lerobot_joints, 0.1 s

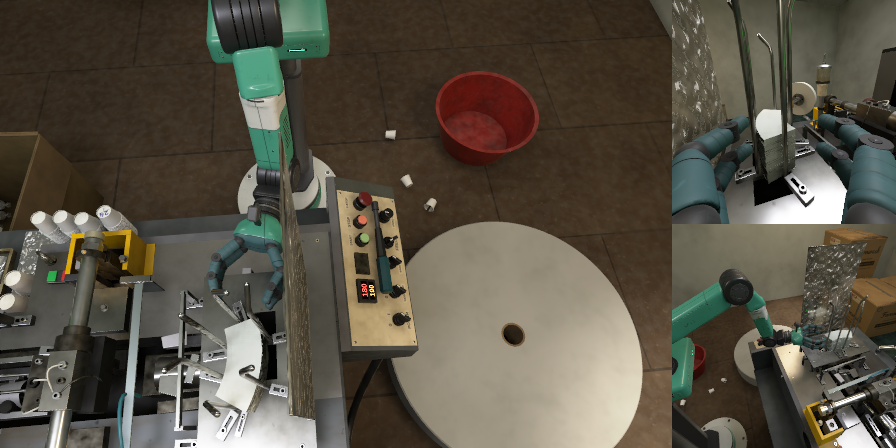R joints -6 60 106 23 -77 85, 763 -19 1084, 96 -28 0, -28 -96 -1, 77, tips 18 -47 147, 18 46 146, -18 47 146, -18 -47 147. Torso joints 914. Camera 983 120 1832, -42 4 -91, 9 100 1
{"j1.pos": -6.3, "j2.pos": 59.8, "j3.pos": 106.3, "j4.pos": 23.3, "j5.pos": -77.3, "j6.pos": 85.0, "grip.pos": 61, "thumb_x.pos": 18.4, "thumb_y.pos": -47.0, "thumb_z.pos": 146.9, "index_x.pos": 18.4, "index_y.pos": 46.5, "index_z.pos": 146.5, "middle_x.pos": -18.4, "middle_y.pos": 46.8, "middle_z.pos": 146.4, "ring_x.pos": -18.4, "ring_y.pos": -46.9, "ring_z.pos": 146.9, "t1.pos": 913.7}

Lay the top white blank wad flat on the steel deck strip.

{"j1.pos": -6.2, "j2.pos": 59.8, "j3.pos": 106.2, "j4.pos": 23.2, "j5.pos": -77.1, "j6.pos": 85.0, "grip.pos": 62, "thumb_x.pos": 18.4, "thumb_y.pos": -47.2, "thumb_z.pos": 146.9, "index_x.pos": 18.4, "index_y.pos": 46.8, "index_z.pos": 146.5, "middle_x.pos": -18.4, "middle_y.pos": 47.1, "middle_z.pos": 146.4, "ring_x.pos": -18.4, "ring_y.pos": -47.2, "ring_z.pos": 146.9, "t1.pos": 913.7}
